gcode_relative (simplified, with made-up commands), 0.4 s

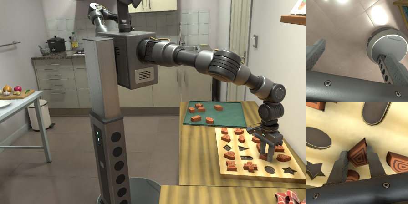R 281 -737 819, 0 0 -100, 26 97 0, 33. L 371 517 1097, 0 0 -100, 0 -100 0, 110. Base. Camera -652 -1256 1433, 53 78 -34, 81 -58 -5

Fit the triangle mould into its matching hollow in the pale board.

T1 G91 G1 X0.0 Y0.0 Z0.8 A0.0 B0.0 C0.0 S44.7
